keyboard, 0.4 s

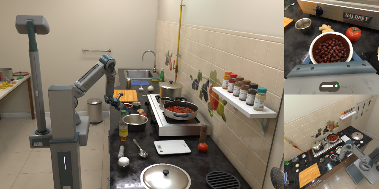R -105 792 1971, 65 61 45, 57 0 -82, 89. Base. Camera 861, 1 31 95, 100 -3 0

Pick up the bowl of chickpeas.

> d54 r48 s30 e4 x29
